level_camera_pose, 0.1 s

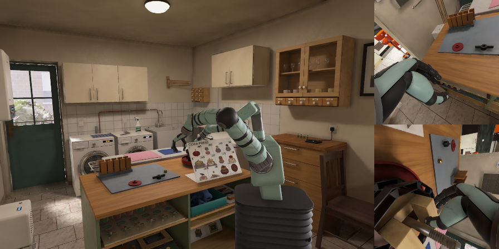R 63 449 1958, -29 80 53, -77 13 -62, 30, tips 12 19 104, 17 60 105, 3 61 105. L -43 305 1267, 13 96 25, 99 -12 -6, 30, tips 12 -18 104, 18 -60 105, 3 -61 105. Base. Camera 1474, 0 12 99, 100 1 0
R516612739471580553423513438030t500500500i500500500m500500500 L489576567513596525599488494030t500500500i500500500m500500500 B500500500

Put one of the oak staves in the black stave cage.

R516602739471580553423513438030 Lt500499500
